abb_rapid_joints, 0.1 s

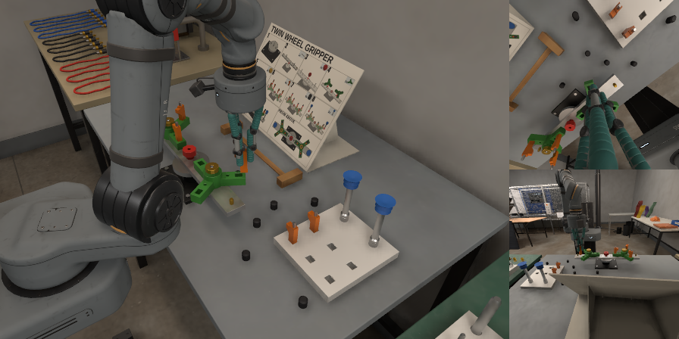R joints 26 -53 9 113 -19 67 12, 469 67 1008, 1 0 -100, -4 -100 0, 15. Torso joints 744. Base. Camera 108 -520 1523, 43 65 -63, 83 -56 0
MoveAbsJ [25.9,-53.2,9.4,113.2,-18.7,66.6,11.6], vmax, fine, tool0;
g_MoveTo 14.7;
Set_torso [744.3];
Set_base [0.0,0.0,0.0];

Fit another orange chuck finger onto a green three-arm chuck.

MoveAbsJ [25.0,-54.2,10.3,114.3,-17.5,64.3,11.9], vmax, fine, tool0;
g_MoveTo 6.9;
Set_base [0.0,0.1,0.0];
